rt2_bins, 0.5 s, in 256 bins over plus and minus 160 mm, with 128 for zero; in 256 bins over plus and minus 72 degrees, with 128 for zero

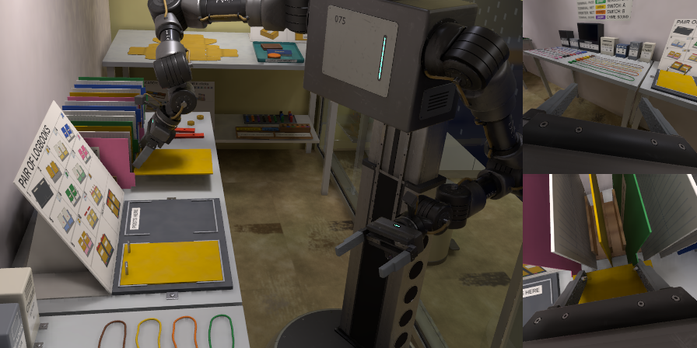R 484 -428 923, 48 -31 -82, -51 -86 3, 85. L 359 285 951, 99 1 -17, -2 -98 -18, 110. Base. Camera 1119 891 1616, -56 -69 -46, -79 61 5

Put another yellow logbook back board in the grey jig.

0 161 179 125 125 131 126 93 127 128 128 128 128 128 0 128 128 127
